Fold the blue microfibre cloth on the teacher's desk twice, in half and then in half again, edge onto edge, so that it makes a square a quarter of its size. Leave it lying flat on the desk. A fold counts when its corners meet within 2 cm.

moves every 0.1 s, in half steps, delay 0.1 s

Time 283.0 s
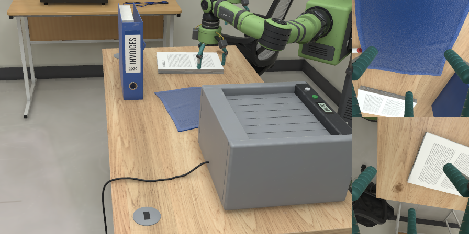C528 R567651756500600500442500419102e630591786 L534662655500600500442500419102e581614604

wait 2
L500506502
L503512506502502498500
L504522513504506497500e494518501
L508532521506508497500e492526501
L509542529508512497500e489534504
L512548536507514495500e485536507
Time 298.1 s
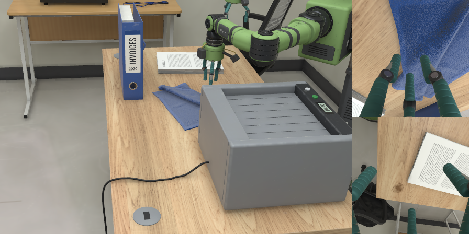C528 R567651756500600500442500419102e630591786 L539683670499600500495500400035e576626607

L582534471499502496500
L544518486
hold
hold
hold
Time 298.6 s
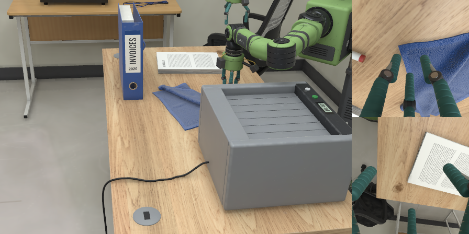C528 R567651756500600500442500419102e630592786 L558690663500600500491500400035e587628599

hold
L499520504
L495540509500498500500
L494556511500496500500
L494558509
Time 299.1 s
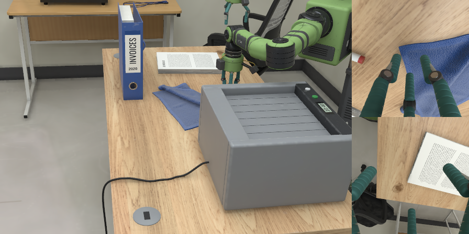C528 R567651756500600500442500419102e630592786 L558692663500600500491500400035e586628600

L495554507
L498548502
L498532500
L495516497500498500487
L493504495
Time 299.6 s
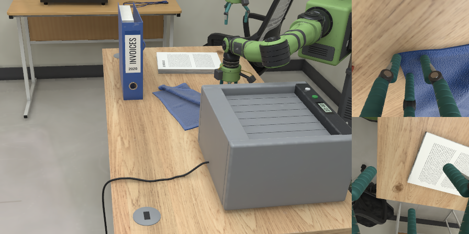C528 R567651756500600500442500419102e630592786 L557703665500600500493500400035e583628602

L491504494500500500490
L491504495500500500490
L491504495500500500490
L493502497500500500494
L495502497500500500494
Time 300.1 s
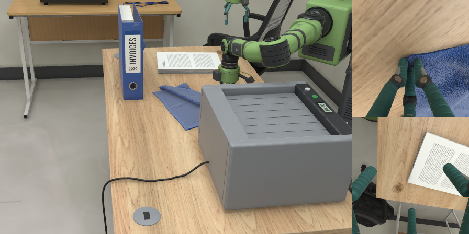C528 R567651756500600500442500419102e630592786 L556703664500600500493500400012e583628602

hold
hold
hold
L498498498
L495478493
L490454488
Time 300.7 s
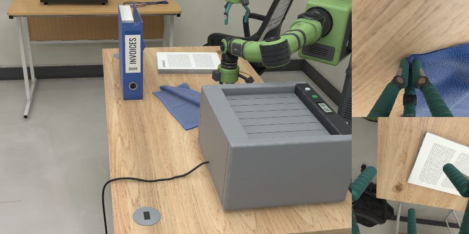C528 R567651756500600500442500419102e630592786 L555703664500600500493500400007e583628602

L481432475502498498500
L474422466504496497500
L461420450505492495500e535508482
L452424437507490493500
L442434425510490490500
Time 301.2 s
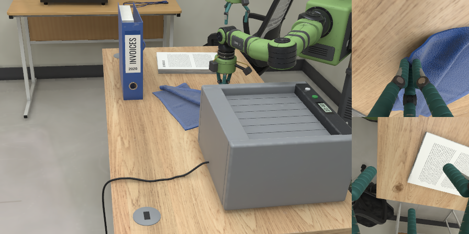C528 R567651756500600500442500419102e630592786 L550690658502600502496502400007e588628599

L436448416510488490500
L430464411510488490500
L427478407510488490500
L427498407510488490500
L430516411510488490500
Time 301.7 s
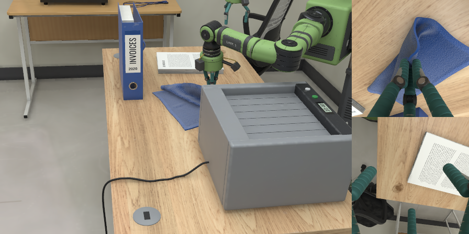C528 R567651756500600500442500419102e630591786 L537681640508599510504510401007e591629597

L434532416507490493500
L442538427505490493500
L461530450
L479518473
hold
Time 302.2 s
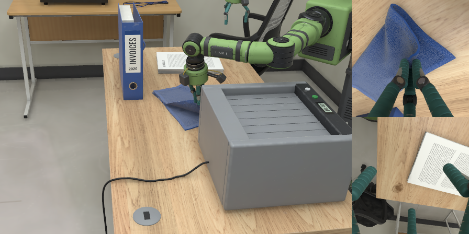C528 R567651756500600500442500419102e630591786 L525686626513598516511515402007e586628600

L498502498500500502500
hold
hold
L500500500
L500500500
L492512489
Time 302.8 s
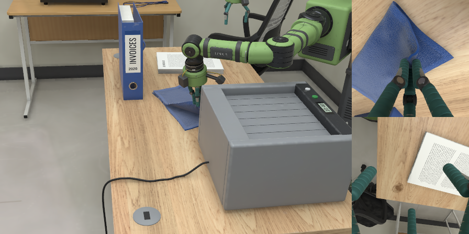C528 R567651756500600500442500419102e630591786 L525687625513598516511515402007e586628600

L481530475
L473546464
L469554461
L471552462
L474548468
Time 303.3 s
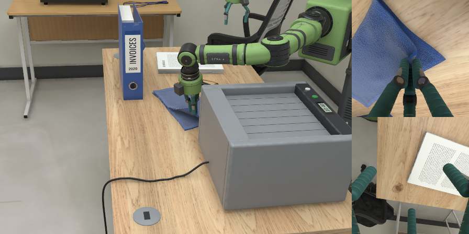C528 R567651756500600500442500419102e630591786 L521693620513598517511515402007e583627602

L482534477
L490520488
hold
hold
hold
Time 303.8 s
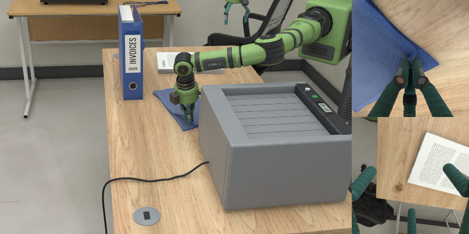C528 R567651756500600500442500419102e630591786 L518699616513598516511515402007e579628605

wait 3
L497500492
L492502489
L492502489
L495500493500500500524
L497492496
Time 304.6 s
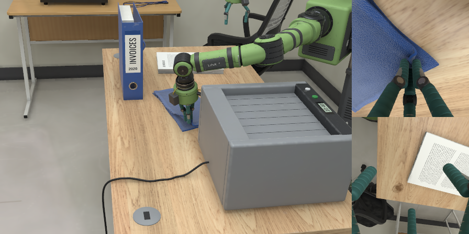C528 R567651756500600500442500419102e630591786 L517699615512598517511515402007e578628605

L500478498500500500536
L500460500
L499446504500500500507
L495436527
L487434555498498500505
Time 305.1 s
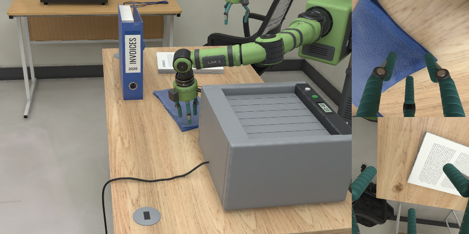C528 R567651756500600500442500419102e630591786 L517694615512598517511515402054e579627605

L481442589494494501500
L475452612490488504503
L472468631487480506500
L470478641485476509504
Re500500500 L467486650484472511500e448482552
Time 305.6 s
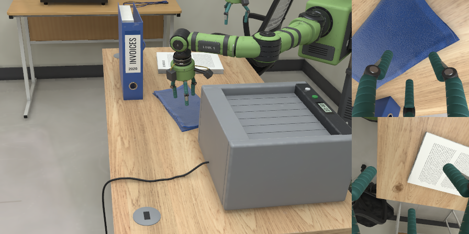C528 R567651756500600500442500419102e630591786 L513683631510599513517511402062e575626608

L467492650484472511500
L467498650481474509503
L469508648481478507500
L470524643482484501500
L469540637482490499500
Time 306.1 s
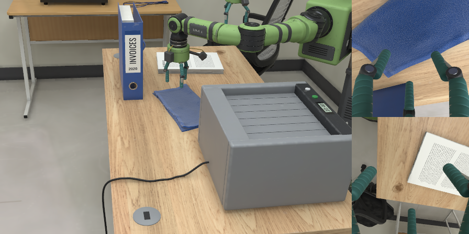C528 R567651756500600500442500419102e630591786 L507681658502600503532502405069e563622621

L471548625483496495500
L477548610485500495500
L485534574489500496500
L493518540
hold
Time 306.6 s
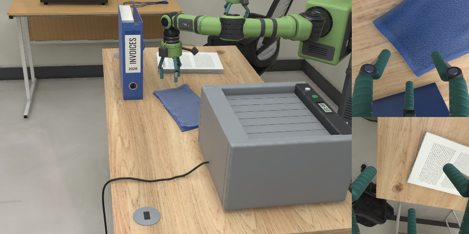C528 R567651756500600500442500419102e630591786 L501690686505599489537488408069e552623647

hold
hold
hold
L499520496
L499540492
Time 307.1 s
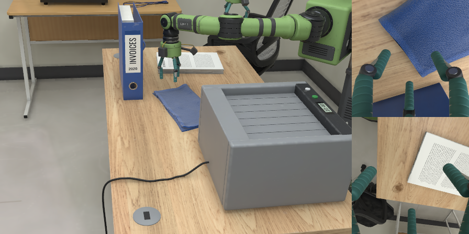C528 R567651756500600500442500419102e630591786 L501691687505599488537487408069e551624650

L500558490e500518500
L499562492
L501558496
L502552498
L503534495
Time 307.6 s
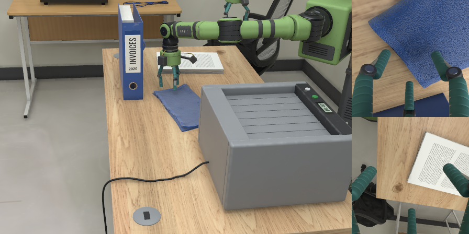C528 R567651756500600500442500419102e630591786 L501700686505599488537487408069e551627650

L503516491500502502486
L504504487
L505502485500500500490
L505502483500500500490
L505502483500500500490
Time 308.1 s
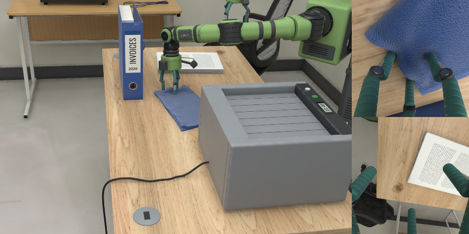C528 R567651756500600500442500419102e630591786 L501703685504599489537488408059e552629649

L507502483498500500490
L505504483498500500490
L505504483498500500490
L505504483498500500490
L504504487498500500490
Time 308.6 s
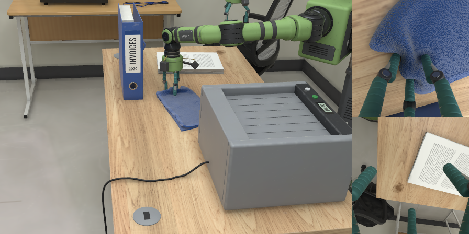C528 R567651756500600500442500419102e630591786 L503703682504599489537489408039e552628646

L502504489498500500490
L501504496500500500490
L499504496500500498490
L500504500500500498490
L500504500500500500490
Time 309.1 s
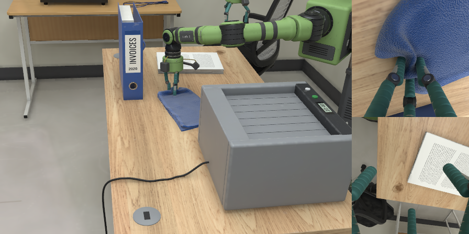C528 R567651756500600500442500419102e630591786 L503703680504599489537488408019e553628644

L500504502500500500493
L500504500500500500493
L500504500500500500494
L500504500500500500494
L500504500500500500494
L500500500
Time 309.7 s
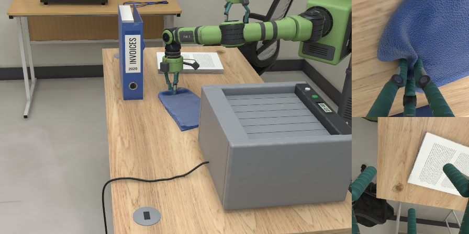C528 R567651756500600500442500419102e630591786 L503703680505599488537487408011e553628644

L501478496504500501500
L504454487509500503500
L510430474511500504500
L515418461513500506500
L523414447515500505500
L527416436515500505500
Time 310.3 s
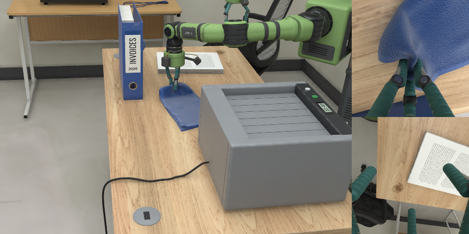C528 R567651756500600500442500419102e630591786 L504694677503600493537493408011e555625636

L531424421515500505500
L535436413513500504500
L538454402509500503500
L539470396506502501500
L534492394504500501500
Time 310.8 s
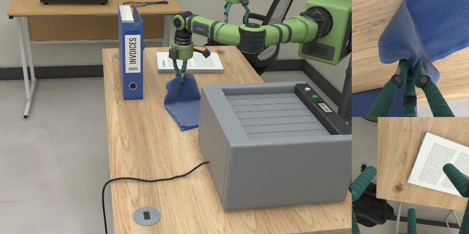C528 R567651756500600500442500419102e630591786 L511680662499600503538503407011e567623617

L529510397504500501500
L526528408504500501500
L523536421
L517530448
L509518472
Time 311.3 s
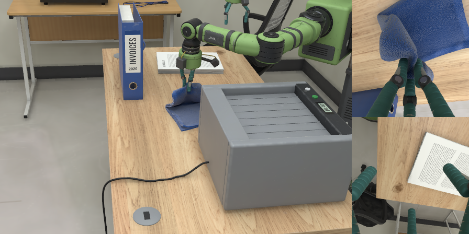C528 R567651756500600500442500419102e630591786 L517681642498600506537506407011e579626605

hold
hold
hold
hold
hold
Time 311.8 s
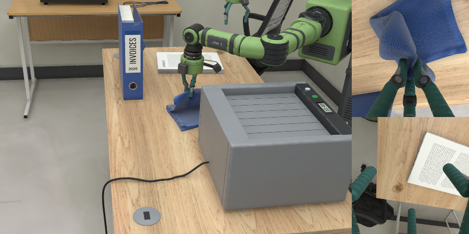C528 R567651756500600500442500419102e630591786 L518684638498600506537506407011e581627603

hold
hold
hold
L510518488e513510494
L520538476502500502500e528516485
L526554465e535518478
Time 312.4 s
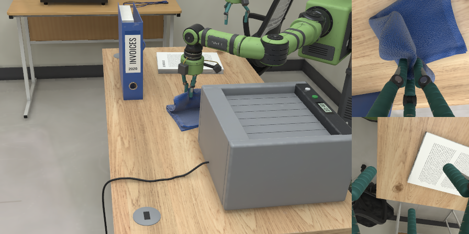C528 R567651756500600500442500419102e630591786 L518685638498600506537506407011e582627603

L526558461e537514477
L522558464
L517552469500500500500
L511536480
hold
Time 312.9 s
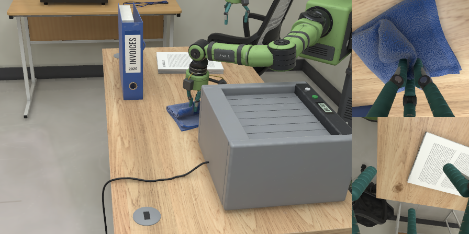C528 R567651756500600500442500419102e630591786 L523696631497600507537507407011e588629599

L501506496
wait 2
L500500500
L502492498
L503478495
L506472489
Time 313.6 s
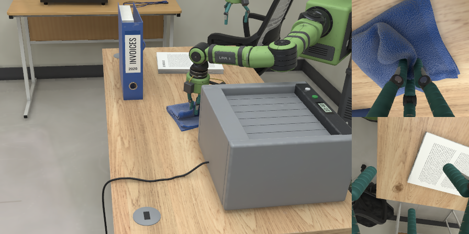C528 R567651756500600500442500419102e630591786 L523697629497600506537507407011e588630598

L509476482
L510496478
L509518480
L507530484
hold
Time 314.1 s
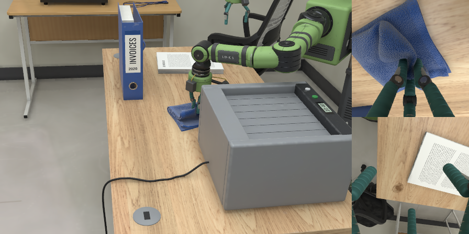C528 R567651756500600500442500419102e630591786 L525695626497600507537507407011e591630597

hold
hold
hold
hold
L500500500500500500517
L500496500498500498500
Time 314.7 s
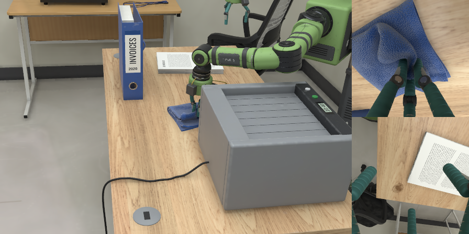C528 R567651756500600500442500419102e630591786 L525697625497600507537507407011e592630597

L501490496496500499521
L504488487493500497500
L510488476491500497521
L514494465491500495500
L519500456493500497526
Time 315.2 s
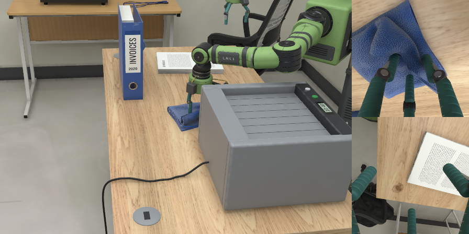C528 R567651756500600500442500419102e630591786 L526696624498600503537504407050e592630597

L520506450495500497500e525510490
L523508445498500498512
L521506446
L521500448
L517478458
